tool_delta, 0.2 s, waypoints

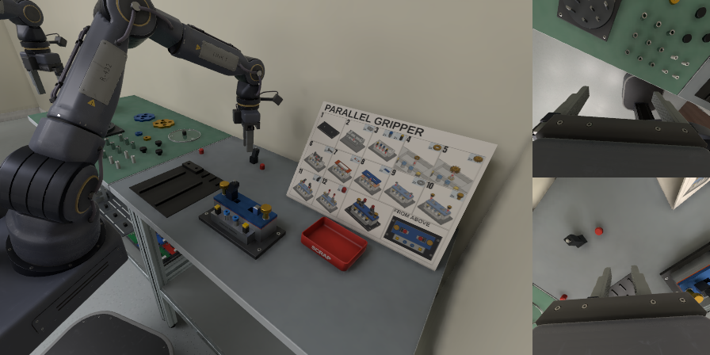R -44 372 781, -1 100 -1, 26 -1 -97, 34. L -689 264 905, 0 100 0, 94 0 -35, 110. Base. Camera 494, 2 53 85, 100 -4 0

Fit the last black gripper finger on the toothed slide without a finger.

R523446519501501470500 L500500500500500500500 B500500500
